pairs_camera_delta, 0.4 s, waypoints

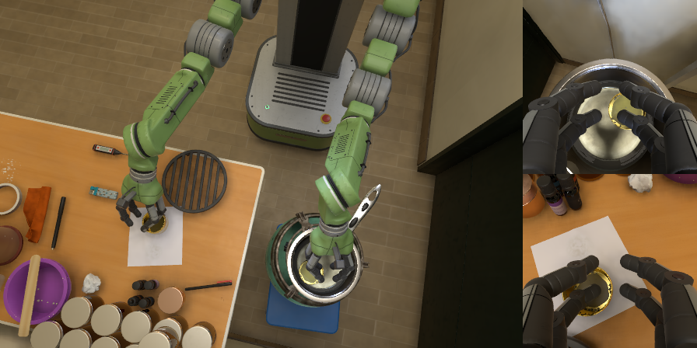R -310 119 942, -23 77 59, -93 -35 10, 22, tips 18 -19 146, 18 19 147, -18 19 146, -18 -19 147. L 158 233 875, 3 79 61, -100 4 1, 18, tips 18 17 147, 18 -17 146, -18 -17 147, -18 17 147. Camera 1691, -1 -25 -97

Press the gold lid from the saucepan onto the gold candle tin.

R: position x=+9 y=-36 z=-35 grip=-3 thumb thumb_x=+0 thumb_y=+1 thumb_z=+0 index index_x=+0 index_y=-2 index_z=+0 middle middle_x=+0 middle_y=-2 middle_z=+0 ring ring_x=+0 ring_y=+2 ring_z=+0 | L: position x=+2 y=+25 z=+42 rotation rx=-0.4 ry=+0.2 rz=+0.4 grip=+1 thumb thumb_x=+0 thumb_y=+0 thumb_z=+0 index index_x=+0 index_y=+0 index_z=+0 middle middle_x=+0 middle_y=+0 middle_z=+0 ring ring_x=+0 ring_y=+0 ring_z=+0
